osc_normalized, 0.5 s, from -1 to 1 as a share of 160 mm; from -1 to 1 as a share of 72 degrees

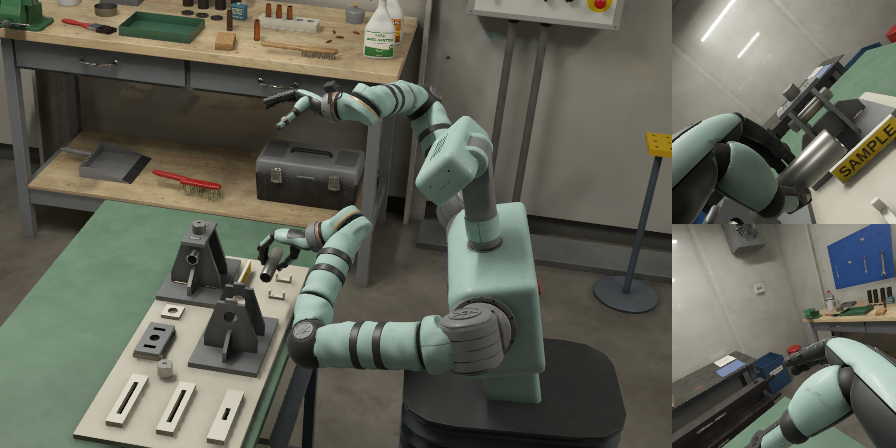R 531 -266 403, 85 33 -41, 40 -91 11, 81, tips 13 -10 103, 18 89 104, 3 90 105. L 506 -124 126, 43 -5 -90, -90 8 -43, 21, tips 13 -19 104, 18 -53 105, 4 -54 106. Base. Camera 269 1644 1241, 5 -87 -49, -99 -9 6

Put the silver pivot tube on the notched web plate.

[0.000, 0.000, 0.000, 0.000, 0.000, 0.000, -1.00, 0.000, 0.000, 0.000, 0.000, 0.000, 0.000, 0.000, 0.000, 0.000, 0.133, 0.594, 0.377, 0.000, 0.000, 0.000, 0.83, 0.000, 0.000, 0.000, 0.000, 0.000, 0.000, 0.000, 0.000, 0.000, 0.000, 0.000, 0.000]
